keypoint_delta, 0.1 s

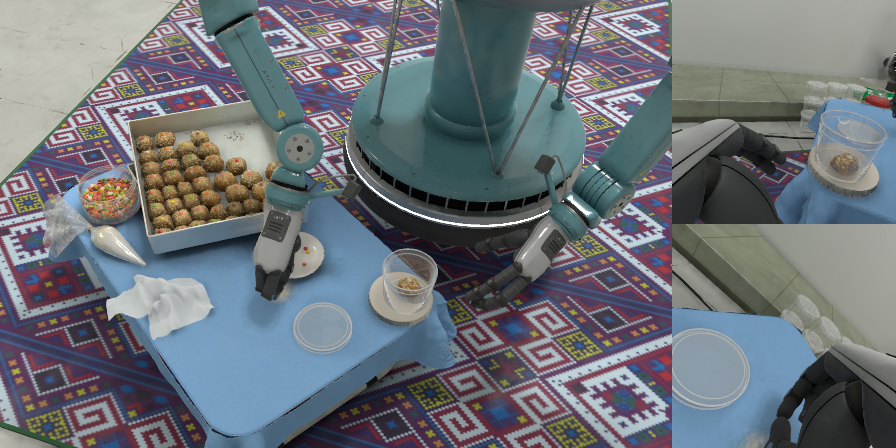R -74 819 654, -3 100 -2, -39 -3 -92, 0, tips 18 37 106, 19 53 108, 7 43 69. L 235 814 689, -73 66 18, 24 0 97, 92, tips 15 7 124, 21 -100 125, 4 -100 125. Camera 851, 1 72 70, 100 -2 0

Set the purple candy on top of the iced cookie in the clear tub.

R523500503500500500500500500t500502499i500498499m500500500 L500500500501500504499500496t500501500i500500500m500500500
